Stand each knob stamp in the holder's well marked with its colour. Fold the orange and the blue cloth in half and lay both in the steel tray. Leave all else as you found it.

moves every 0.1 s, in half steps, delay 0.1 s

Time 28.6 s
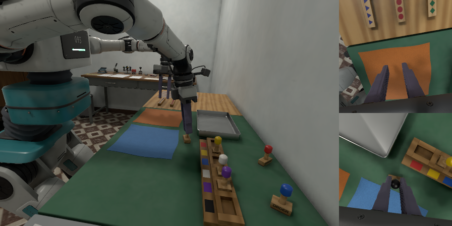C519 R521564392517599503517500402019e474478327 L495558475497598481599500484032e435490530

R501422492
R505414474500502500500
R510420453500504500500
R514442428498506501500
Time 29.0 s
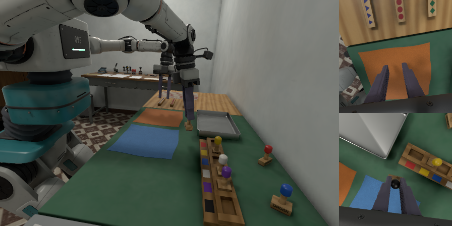C519 R522548389517598503516500401019e470471322 L495557475497598481599500484032e435490530

R516466408498508501500
R518488397500508500500e471496437
R518498394500508500500
R520500396500508500500
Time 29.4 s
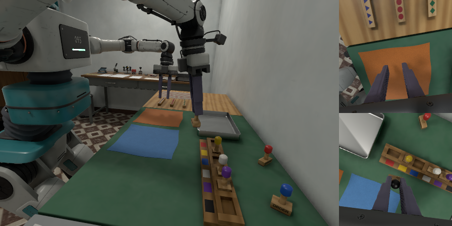C519 R526541368517598502511500401019e464470308 L495557475497598481599500484032e435490530

R521500394498510501500
R521500394498510501500
R518500394499508498500
R518502394499508498500
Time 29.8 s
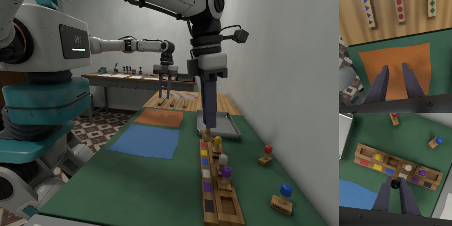C519 R530541345517599501504500400019e458473298 L495557475497598481599500484032e435490530

R520504396500508500500
R518518404498508501500e482512476
R515532416497508500500e490514483
R511546442e492520486
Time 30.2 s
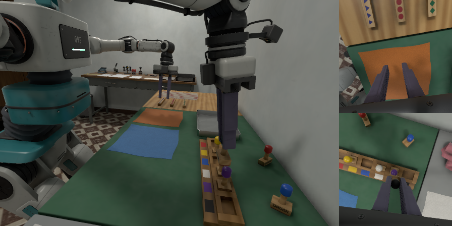C519 R533543326517599500499501400019e455475293 L495557475497598481599500484032e435490530

R507558462500502500500e497526490
R504560482500502500500e501522494
R502552493
R500532500
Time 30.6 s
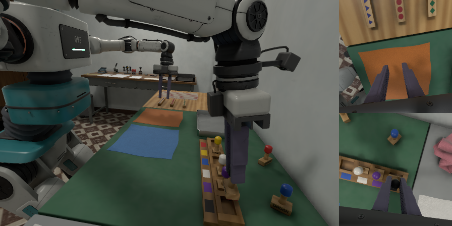C519 R535554316517599499496500400019e454480291 L495557475497598481599500484032e435490530

R498514501
hold
R500500500
hold
